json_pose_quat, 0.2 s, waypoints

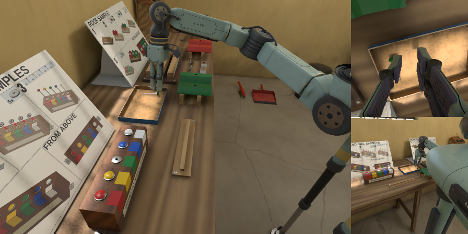R 807 -11 72, -3 17 -98, -11 98 17, 24. Base. Camera 438 604 479, 34 -71 -62, -90 -44 1
{"arm": {"position": [0.807, -0.011, 0.072], "rotation": [0.009, 0.054, -0.995, -0.087], "gripper": 0.024}, "base": [0.000, 0.000, 0.000]}

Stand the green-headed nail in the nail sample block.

{"arm": {"position": [0.815, -0.031, 0.057], "rotation": [-0.042, 0.130, -0.990, -0.029]}}
